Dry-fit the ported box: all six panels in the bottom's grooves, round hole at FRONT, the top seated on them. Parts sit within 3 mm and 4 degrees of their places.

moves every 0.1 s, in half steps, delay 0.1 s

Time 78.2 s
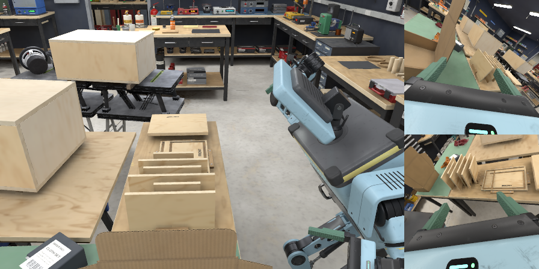C527 R575611560423550460461513591110e602642631 L554632374408506538534468588110e640697360

hold
R500498500 L500496500
R502490500e502490500 L500488500e504488498
R502478500e502480500 L502478500e506478500
R502470500e502470500 L502470500e506468500
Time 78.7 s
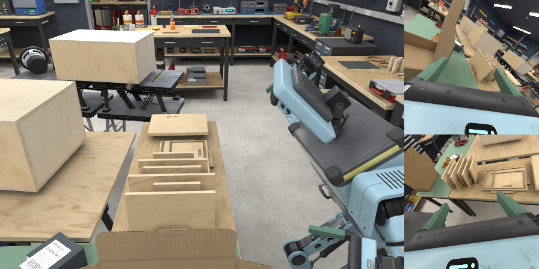C527 R575609560423550460461513591110e603641631 L554630374408506538534468588110e640696359

R500462500e504464500 L500462500e504460498
R500452500500500502500e510456501 L500452500e504454494
R502444500e516448501 L500444500500500502500e501448490
R502450500e512452501 L500450500e502454494
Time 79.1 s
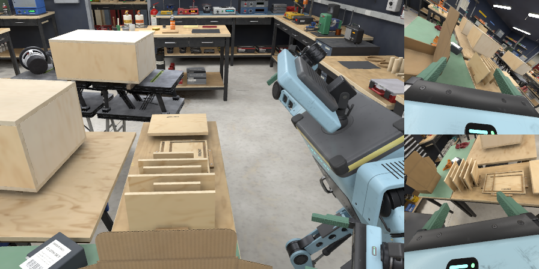C527 R576599560423549460460512591110e604633631 L554620374408506538535468588110e641687358

R500456500e508458502 L502456500e502456496
R500460500e504462500 L500460500e502460498
R500460500e506462500 L500460500e500460498
R502460500e504462500 L500460500e500462500
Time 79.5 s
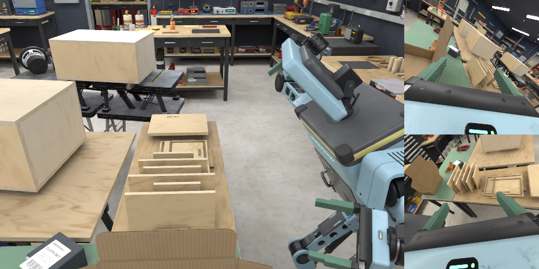C527 R576589560423549460460512591110e606622631 L554610374408505538535469588110e641677357

R502458500e504460500 L500458500e502458500
R502456500e506460500 L500456500e502456500
R500456500e506458502 L502454500e502456500
R500460500500500502500e502462500 L502460500e504460504
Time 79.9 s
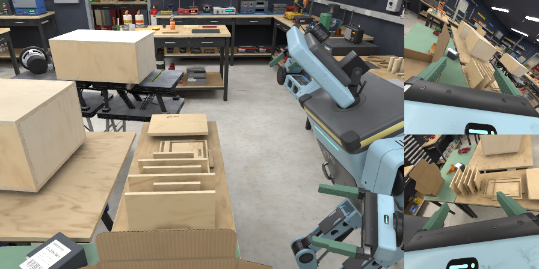C527 R576580560423549460461512591110e608613631 L554600374408505538535469588110e641667357

R502456500e504458500 L502456500500500502500e504456502
R502458500e506460500 L500456500e504458502
R502458500e506460500 L500458500e502458502
R500462500e504462500 L502462500e502460504
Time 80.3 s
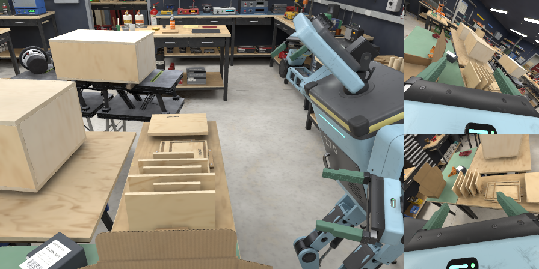C527 R576570560422548460460512591110e609604632 L554591374408504538535469588110e642658357

R502460500e506462500 L502460500e504458504
R502460500e506462500 L500460500e506456504
R502460500e506462500 L500460500e508456504
R500460500e508462500 L500464500e508456504
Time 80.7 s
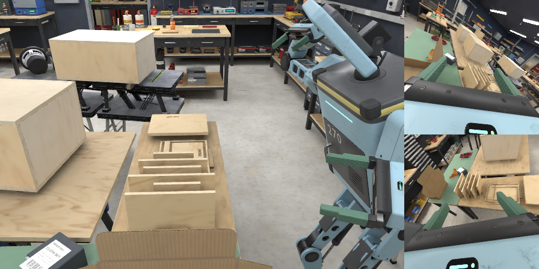C527 R577562560422548460460512591110e610595632 L555582374408504538535469588110e643649358

R498464500e508466500 L498468500e508458506
R496476498e500476498 L496478500500500498500e512464509
R494486498500500498500e496486496 L496490500e512472507
R492496498 L496502500500500496500e508486502
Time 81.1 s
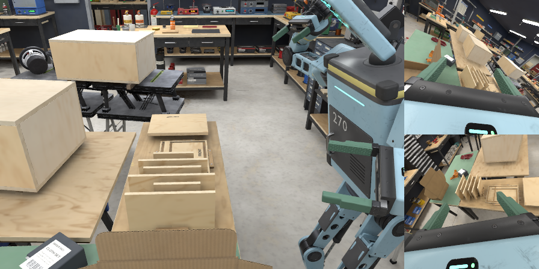C527 R576555560422548460460512591110e612588631 L554575374408505538535469588110e645640359

R494502500500500498500 L496506500e502496498
hold
hold
hold
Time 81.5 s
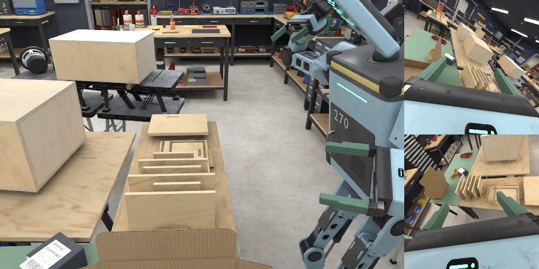C527 R575555560423550460461513591110e611588631 L553576374408507538534468588110e646638360

R502498500
B500499500
B501497500
B502494499
B502492499
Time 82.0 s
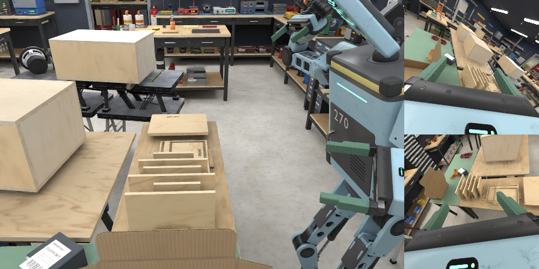C527 R575555560423550460461513591110e611588632 L553576374408506538534468588110e646638360

B503489499
B504487498
B504485498
B504482498
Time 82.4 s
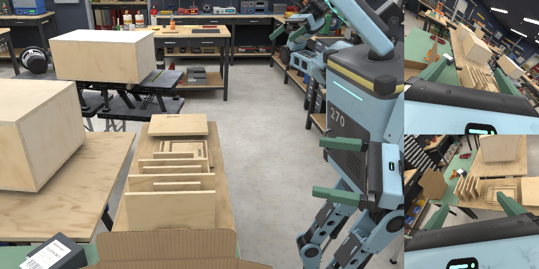C527 R574555565423550460461512591110e610588636 L551576379408506539535468588110e643638364

B505480497
L500498502 B506478497
B507476497
B507473497
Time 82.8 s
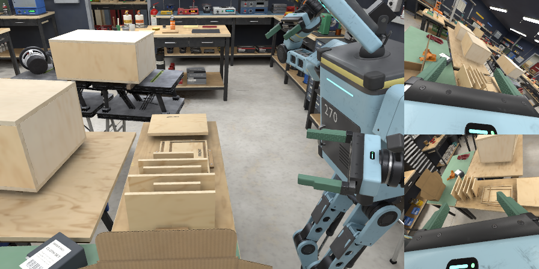C527 R571555574422550461462513592110e608588645 L547576388408506539536468588110e639638373

B508472496
B508470496
B508468496
B509467496
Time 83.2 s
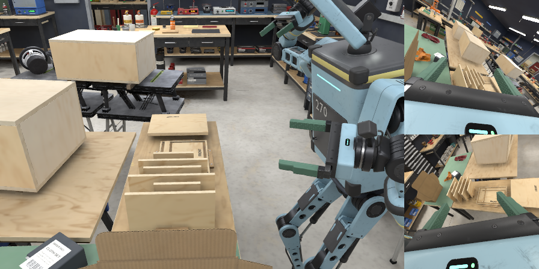C527 R567555587422550462463513592110e605587657 L541576401409506540537468587110e633638385

B510466496
B510465496
B509463495
B510462495
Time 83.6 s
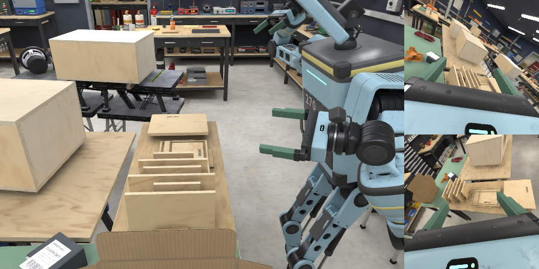C527 R563555602422550463464512592110e601587672 L534576417409506542538468587110e626638399

B510461495
B510462495
B511461495
B511460495
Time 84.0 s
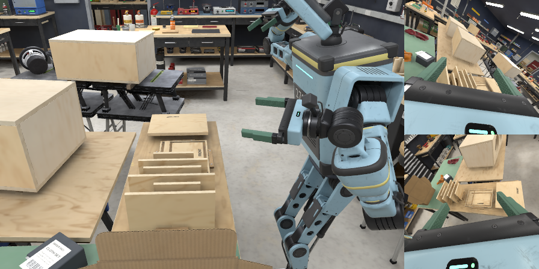C527 R558555620421550464465513593110e598587689 L527576435410506543539468586110e618638416

B510460495
B510461495
B511461495
B511461495
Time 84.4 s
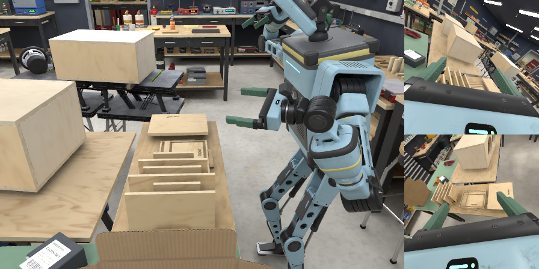C527 R554555638420550465467513593110e594587706 L520576454411506544540468586110e611638433

B510461495
B510462496
B510463496
B510464495
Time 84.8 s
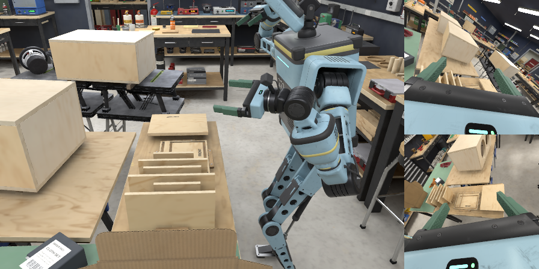C527 R549555656420550466468513594110e591587724 L513576472411506546542468585110e604638450

B509466495
B509467496
B509468496
B508469496
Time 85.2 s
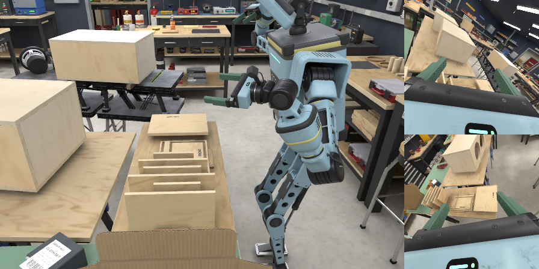C527 R546555672420550467469513594110e588587739 L507576489412506547543468585110e597638465

B507471497
B507473497
B507476497
B506478497
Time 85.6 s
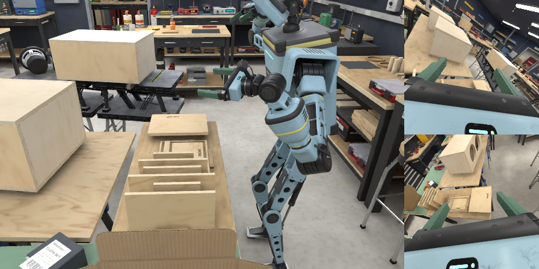C527 R543555686419550468470513595110e586587752 L502576503412506548544468584110e592638478

B506479497
B505481497
B504484498
B504486499
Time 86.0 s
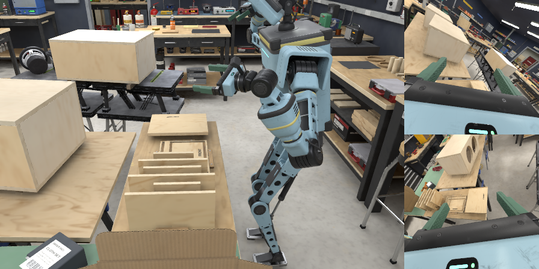C527 R541555695419550469471513595110e585587762 L498576513413506549544468584110e589638488

B503489499
B502491499
B502494499
B501496499
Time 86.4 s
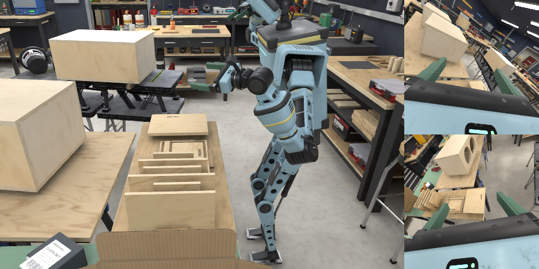C527 R540555701419550469472513595110e584587767 L497576519413506549545468584110e587638493

hold
hold
R500502498500498500500 L500504498500500498460
R490512495496492498500 L492518498495498490460
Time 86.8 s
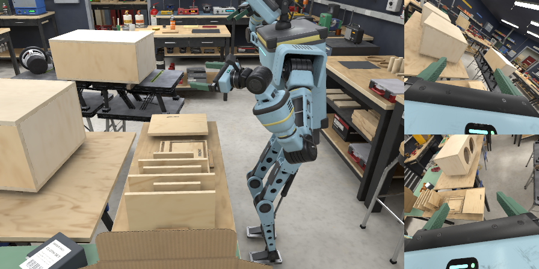C527 R540555702419550469472513595110e584588768 L496576520413506549545468584110e586638494

R480526491492484496500 L480536499491496482460
R471538487490476495500 L472552499487494477460
R467544486488470495500e436590467 L470562498485492471461
R469548480486470495500e458594466 L472564495482492469500
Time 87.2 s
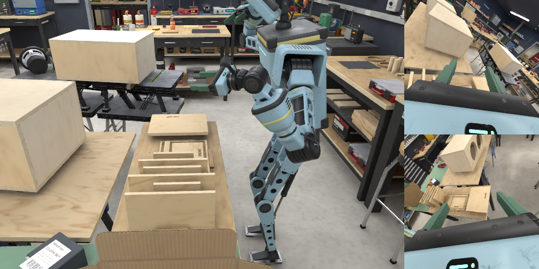C527 R537560700424550458461518590110e573598765 L493583519413519546539468587059e588635491

R475552477486470493500e466592460 L474562495482492469500
R479554473488470493500 L472562497484492469500
R478558469488470495500 L472562497484494469500
R480564465488470495500 L472562495482494469500
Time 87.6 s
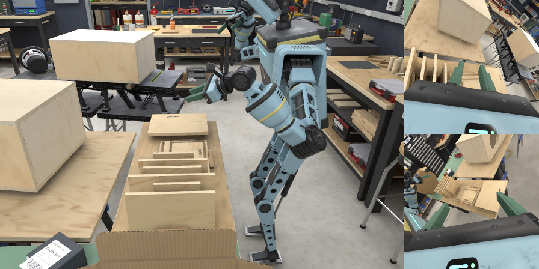C527 R530572695439547436442529576110e564619755 L486597518418545537526472592034e588624485

R486566463488470493500 L474560495482492469500
R490562464488472493500 L476556497485492471500e477426479
R490560466488474495500 L478554495487494473500e462458494
R490552470490478497500 L476554495485494473500e441502513
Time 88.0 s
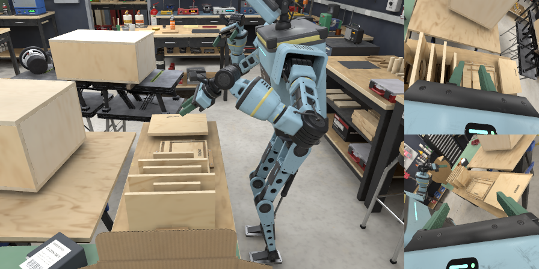C527 R527586687458543420429539558110e562638741 L480610517430567525514478597034e584609479

R493542476494482496500 L474560497483494471500e431526524
R495524486496488498500 L474558497482494469500e427526530
L476562497484492467500
L476558497482492469500
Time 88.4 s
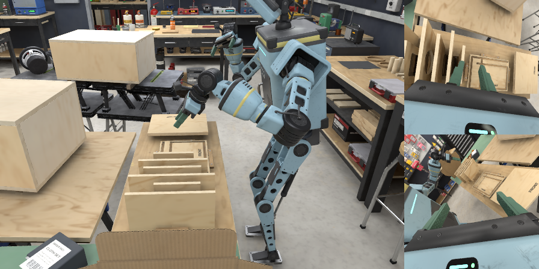C527 R525595681471539412422544545110e565648732 L475623516446583513505488599034e569611484

L476562497483492471500
L482570499487494477500
L490578499491496484500
L496580498
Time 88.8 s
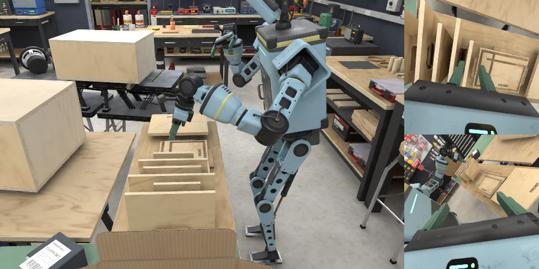C527 R525595681471539412422544545110e565648732 L470637515465594501498498600034e556616491

L500576500498500498500
L502570500
L500564500
L500556502
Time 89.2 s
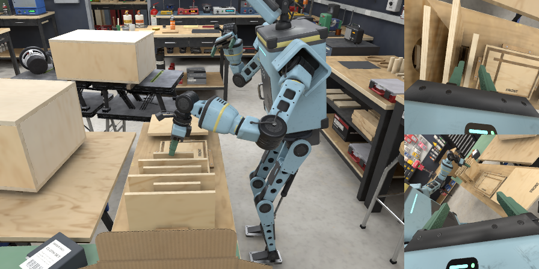C527 R525595681471539412422544545110e565648732 L469654514468595498497501600034e558621493

L500550502
L502532500
L502512498
hold
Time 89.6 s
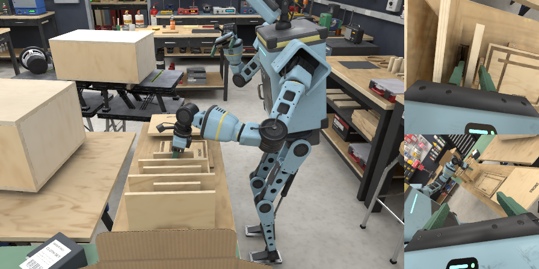C527 R525595681471539412422544545110e565648732 L469664515468595499497501600034e559624493

hold
L498500500500500500466
hold
hold
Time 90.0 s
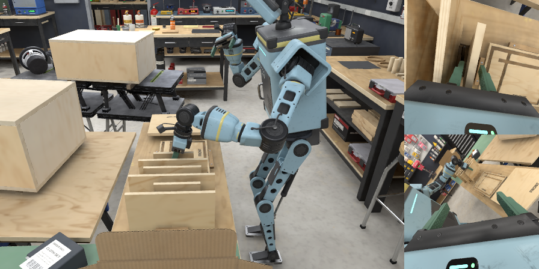C527 R525595681471539412422544545110e565648732 L469665514468595499497501600029e560624493

hold
hold
L500486502502500500500
L500466498502498500500
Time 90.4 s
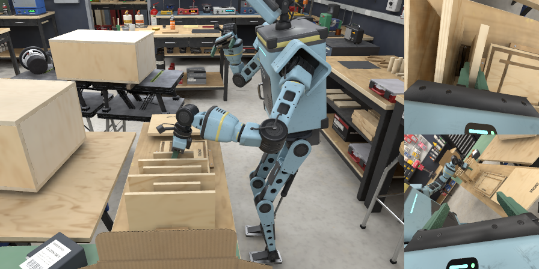C527 R525595681471539412422544545110e565648732 L469665514468595498497502600012e559624493

L500446498
L500436498
L500442500
L500454500
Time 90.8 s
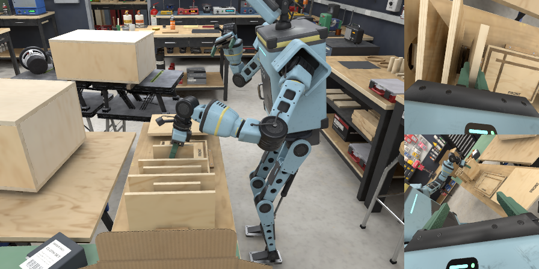C527 R525595681471539412422544545110e565648732 L469655514468595498496501600012e558621492

L500474500
L500488500
hold
hold
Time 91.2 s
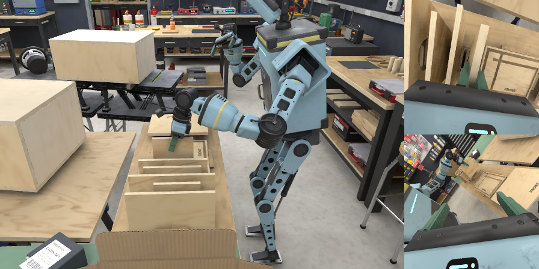C527 R525595681471539412422544545110e565648732 L469648514468595498496501600012e557618492

L504498530
L507498564
L511498590e475526529
L511498602
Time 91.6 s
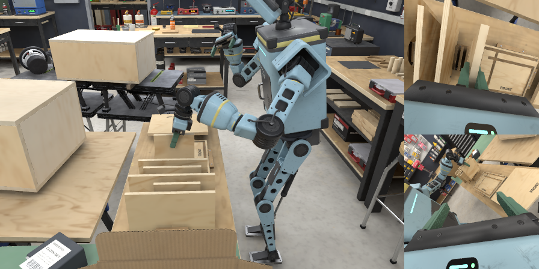C527 R525595681471539412422544545110e565648732 L470648523468595498496501600012e555620494

R500500500 L511498608
L511498608
L513498607e460512544
L513498607e456500540
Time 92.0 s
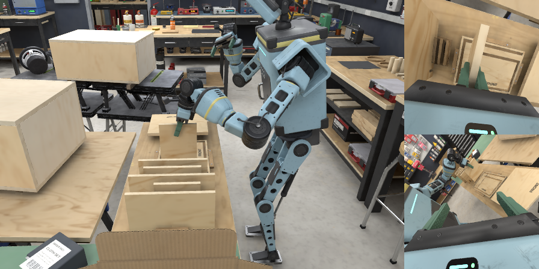C527 R525595681471539412422544545110e565648732 L472648546468595498496501600012e547626503

L513498607e454488540
L513500607e450484543
L511496608e450480549
L513500607e451480555
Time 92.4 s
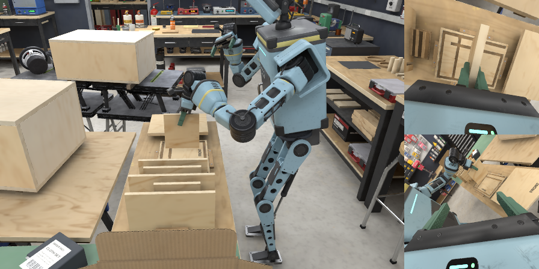C527 R525595681471539412422544545110e565648732 L475648570468595498496501600012e537624512

L511496606e451474559
L513500605e451474565
L513500607e453470568
L513504599e464482572
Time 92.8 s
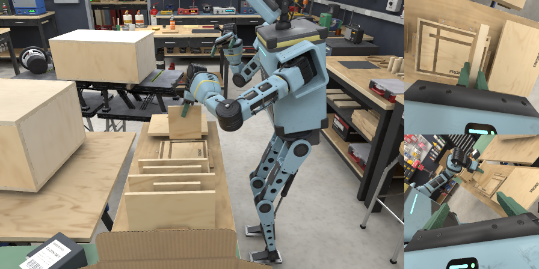C527 R525595681471539412422544545110e565648732 L477649594468595498496500600012e526619525

L509528566e487506551
L506552532
L500554508
L500544500
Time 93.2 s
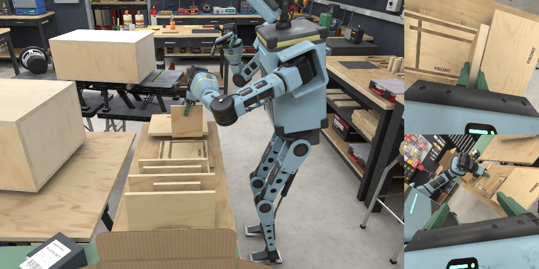C527 R525595681471539412422544545110e565648732 L478656606468595498496500600012e521619536

L500522498
hold
hold
hold
L500504500
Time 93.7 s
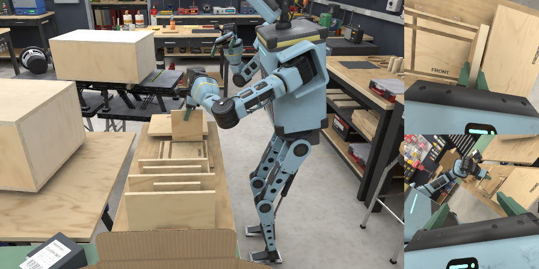C527 R525595681471539412422544545110e565648732 L478661606468595499496500600012e523621536

L500510500
L500512502
L500512502
L502512500
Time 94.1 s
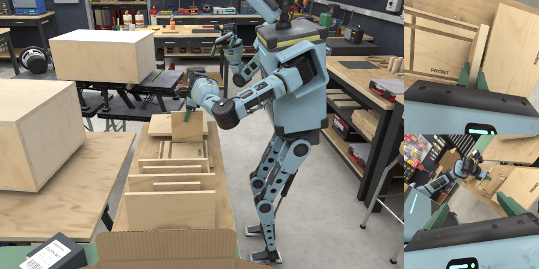C527 R525595681471539412422544545110e565648732 L478663606468595498496500600012e523622536

L502510500
L500506500
hold
L500500500
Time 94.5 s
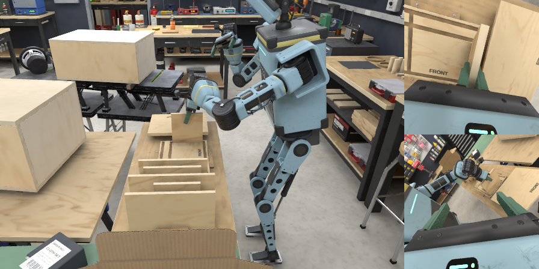C527 R525595681471539412422544545110e565648732 L478665606468595498496500600012e524623536

hold
L500500500500500500518
hold
hold
hold
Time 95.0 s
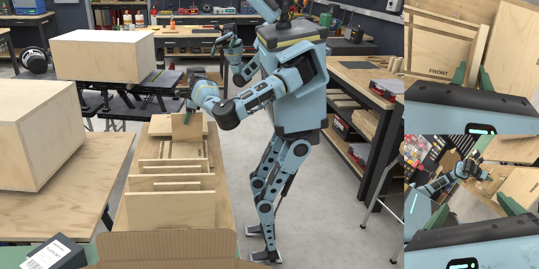C527 R525595681471539412422544545110e565648732 L478665606468595498496500600030e524623536

L500496500
L500470500
L500438498
L498414498
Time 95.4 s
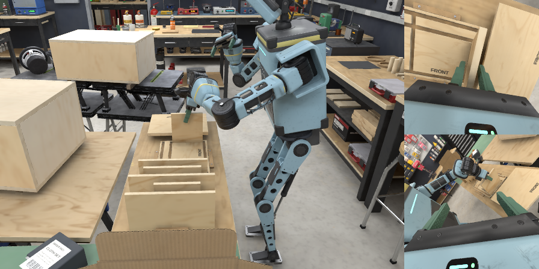C527 R525595681471539412422544545110e565648732 L478660606468595499496500600030e523622536

L498404494e476440497
L499408472e481426473
L497424444498500500500e495424444
L496456418e514450425
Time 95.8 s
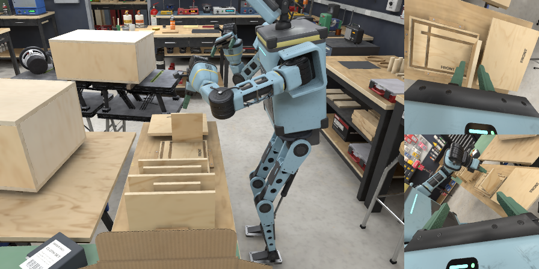C527 R525595682471539412422544545110e565648732 L478640602468595498496500600030e519610534

L495482402500500502500e534480414
L495498394e546494412
L495498394
L495502394500500500500
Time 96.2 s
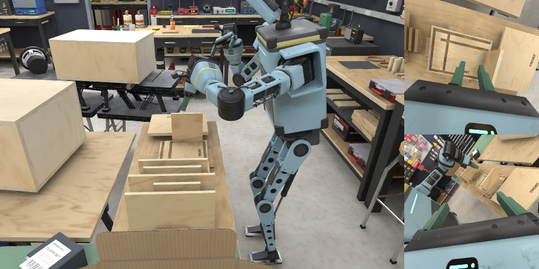C527 R525595681471539412422544545110e565648732 L477636580467594498496500600030e525603516

L495502394
L495500392500500502500
L497500392
L497500394
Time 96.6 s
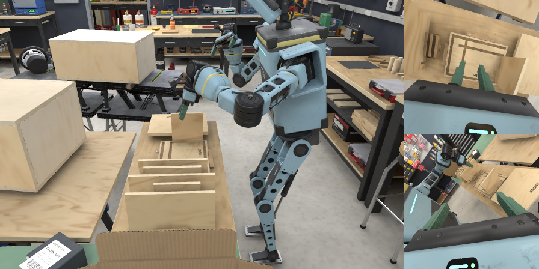C527 R525595681471539412422544545110e565648732 L477636557466594499496500600030e539602499

L495500396
L495502396500500502500
L495500394
L495500392
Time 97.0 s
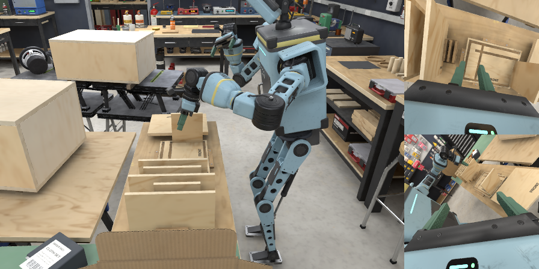C527 R525595681471539412422544545110e565648732 L476636533465594499496500600030e553599488

L495502394500500502500
L495500396
L495500394
L495500394500500502500
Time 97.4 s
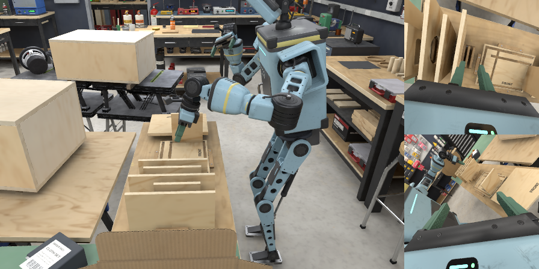C527 R525595681471539412422544545110e565648732 L476636510464593499496500600030e564596482

L495500394
L495500394
L495500394498500502500
L495500394
